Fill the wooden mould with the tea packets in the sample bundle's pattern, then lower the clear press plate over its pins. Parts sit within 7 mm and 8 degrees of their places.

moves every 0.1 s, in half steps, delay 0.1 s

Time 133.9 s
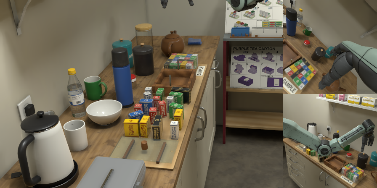C525 R539604741500600500400500506115t519487648i527625649m505626650r484626645e607591681

hold
Rm500498500
Ri497500500m500477498r500488501
Ri495500500m501448482r500451492
Ri493500499m502437455r502430465
Rm502455450r503442438
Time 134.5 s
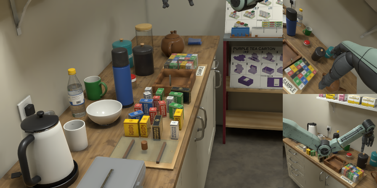C525 R539604741500600500400500506105t519487648i524625649m505597645r484605646e607591681

Rm502482466r503474446
hold
Rm500499493
Ri500501500m500499494r500500498
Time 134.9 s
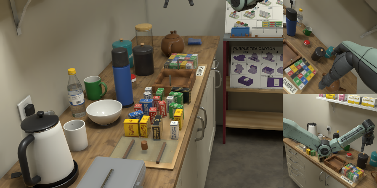C525 R539604741500600500400500506081t520487647i520621650m508553595r486548582e607591681

R498500490t500503501i500497500
R496500475t500507501i500493500
R492502452500502500500t500510501i500491500
R487504431t500511500i500491500
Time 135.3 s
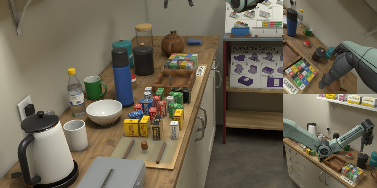C525 R538604739500600500400500506075t520490648i520617650m508552589r486548580e607593680

R485504416500502500500t500510500i500490500
R483506409t500510500i500490500
R483510406500502500500t500510500i500490500
R483510406t500511500i500490500
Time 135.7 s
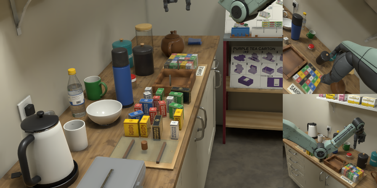C525 R535605721499600501400499508055t520504649i520604650m508552589r486548580e605602670

R482512407497502500500t500511500i500489500
R482514407497502500500t500510500i500489500
R483516406499502499500t500510500i500490500
R484516407500502500500t500510500i500495500
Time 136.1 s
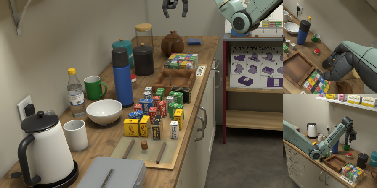C525 R531607700499600501400499510035t520517649i520590650m508552589r486548580e604611658

R484520407500502500500t500499500
R483522409497502500500t500503499i500493499m500500498r500501498
R483522409497504500500t500501500i500498500m500501500r500501500
R483524409t500505500
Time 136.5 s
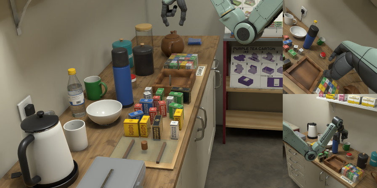C525 R528612680499600500401499512026t520523649i520584650m508552589r486548579e604619645

R482528410500502500500t499500500i500501500r500500501
R482530410500504500500t500504499i500496499m500500499r500500499
R485532410t500502500i499500500m500500501r500499500
R485536413499502501500
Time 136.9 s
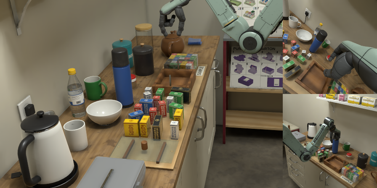C525 R524618659499600501401499515022t519527648i520582650m508553589r486549580e606624632

R486540414499504501500
R485544416499504501500i500501500
R485548419500504503500
R485552421501504501500
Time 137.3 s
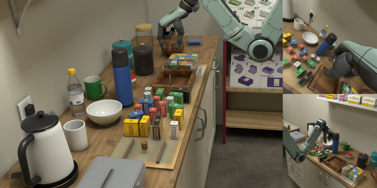C525 R521626640498600500402498518021t520528649i520584650m508553590r486548580e611629620

R487558426500504500500
R490564431499504501500
R490572440500506503500
R491578448500506503500
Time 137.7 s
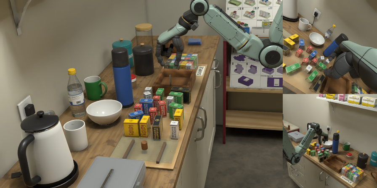C525 R518639623498600501402498521021t520528649i520584650m508553590r486548580e619633612

R492580458500506503500
R496582472500506503500
R498570485
R500550494499502501500
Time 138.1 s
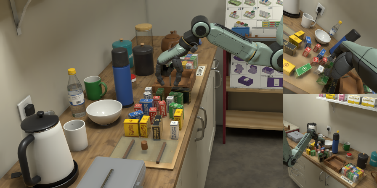C525 R516657614497600502403497526021t520528649i520584650m508553590r486548580e627635608

R500528500499502501500
hold
R500500500
hold
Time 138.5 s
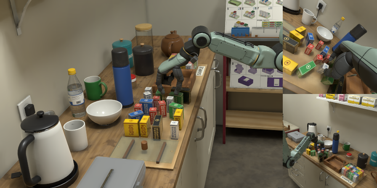C525 R516664613496600501404496527021t520528649i520584650m508553590r486548580e630635608

R500500500
R500508500
R501518501
R501526501
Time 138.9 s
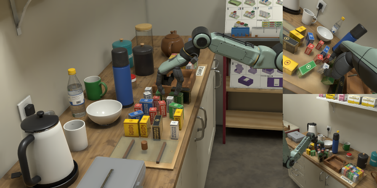C525 R516666613496600501404496527021t520528649i520584650m508553590r486548580e630636608

R500526500
R500522500t500504500i500496500
R500512500t500505500i501495500
Ri501495500
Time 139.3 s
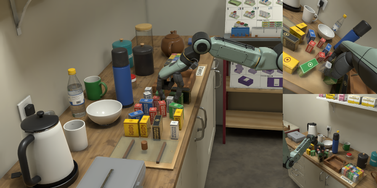C525 R516671613496600501404496527018t520530649i520582650m508553590r486548580e632636608

R501502501t500504500i501495500
Rt500504500i500495500
R500500500t500504500i500495500
Rt500502499i500497499m500500499
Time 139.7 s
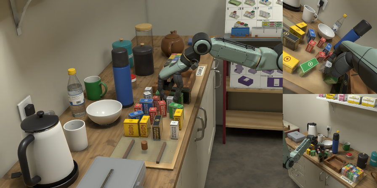C525 R516671613496600501404496527012t520534649i521577651m508553590r486548580e632636608

Rt500506498i501494498m500500496r500500497
Rt500507498i501493498r500500496
R500488500t501508498i501493498m500500496
R500472500m500500496r500500496
R500446500m500500496
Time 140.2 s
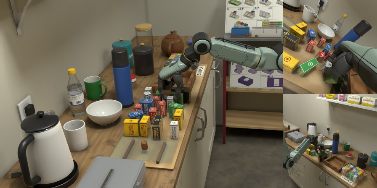C525 R516670613496600501404496527011t520535648i521576650m508553586r486548576e632636608

R500422500m500500496r500501497
R506420517m500500496r500501497
R516436547
R527460574t500507499m500500497r500501497
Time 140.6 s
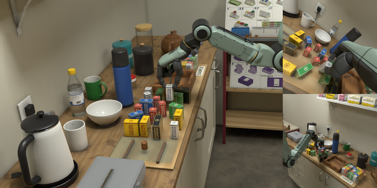C525 R516655614495600501404495527011t520535648i521576650m508553580r486549572e628635608

R534482590m500500497r500501497
R538496597
R538500597m500501498r500501498
R534498596
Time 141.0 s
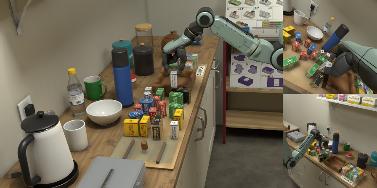C525 R524650633496600501404496527011t519535649i521576650m508553577r486550568e630635612

R534498596
R536500597
R537500599
R537500599
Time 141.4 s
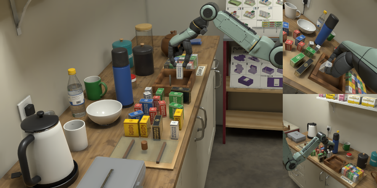C525 R531650655496600500404496527011t519535649i521576650m508554576r486551567e632635617

R537500596
R535506592
R534512588
R526520570
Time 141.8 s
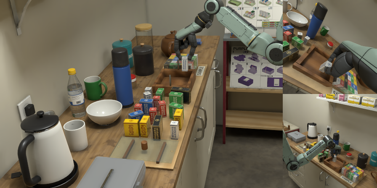C525 R539650674496600500404496527011t519535649i521576650m508554576r486551567e631634624

R515528540
R506522517
hold
hold
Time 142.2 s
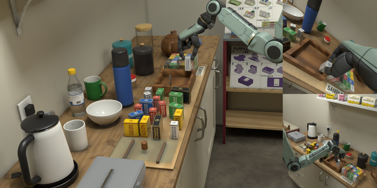C525 R544655687496600500404496527011t519535649i521576650m508554576r486551567e631634627

R500500500
hold
R500504500501504499500
R499508499500506497500t502508498r500501500
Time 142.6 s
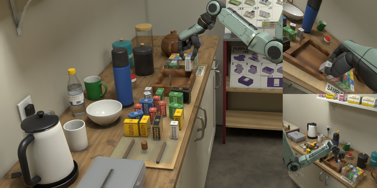C525 R544656687496600501404496527011t519535649i521576650m508554576r486551567e632634627

R500516497500504497500
R500524500
R500530500500502500500
R503534500
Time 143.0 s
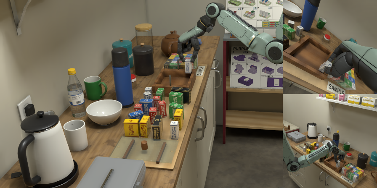C525 R544659687498600501405498530011t520535649i521577650m508554576r486552567e632634626

R503530500
R501522501t500507498
R501514501t500503499i500497499
R501508501t501500500i500501500
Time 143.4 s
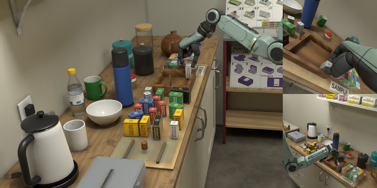C525 R544666687498600501405498531011t520535649i521577650m508554576r486552567e634635624

Rt500499500
hold
Rt500499500i500501500
Rt500499500
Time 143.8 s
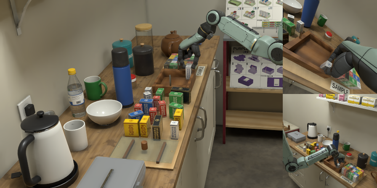C525 R544667687498600501405497531014t520534649i521578650m508554576r486552567e634635624

Rt500495500i499505500m500500501r500499501
Rt500493500i499506500m500499506r500498506
Rm500498509
Ri499503500m500498509r500499507
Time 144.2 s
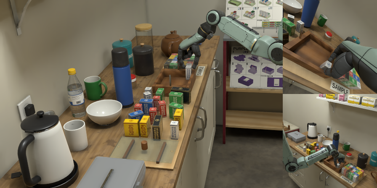C525 R544667687498600501405497531020t520529649i520583650m508554578r486550569e634635624

Rt500501500i500499500m500500507r500499506
R499492499m500500503r500499505
R499476499t499502500m500500503r500499503
R486468479m500500502r500500502
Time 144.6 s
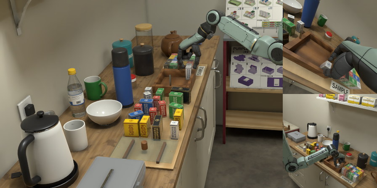C525 R544666687498600501405498531022t520528649i520584650m508552587r486549578e634635624

R468472452500498500500
R453484433
R444494422
R442498418500498503500
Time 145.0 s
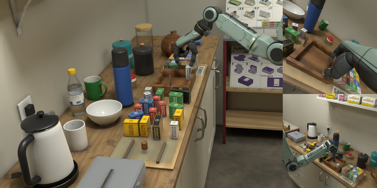C525 R538661678498600501405498530020t519529649i520584650m508552589r486549580e632635623

R444498419
R445500420
R444500419499498501500
R442500418
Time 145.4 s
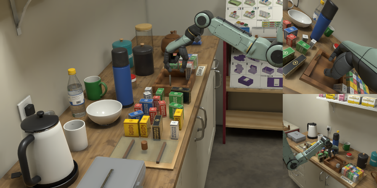C525 R525660660497600502404497529020t519529649i520584650m508552589r486549580e629635619

R444500419
R445502420499498501500
R450506424
R460514440
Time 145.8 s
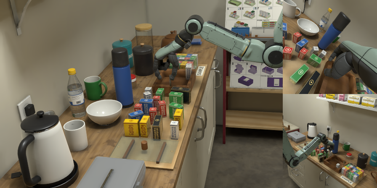C525 R512661642497600501404497528020t519529649i520584650m508552589r486549580e623633615

R474518463500498503500
R488516484
hold
hold
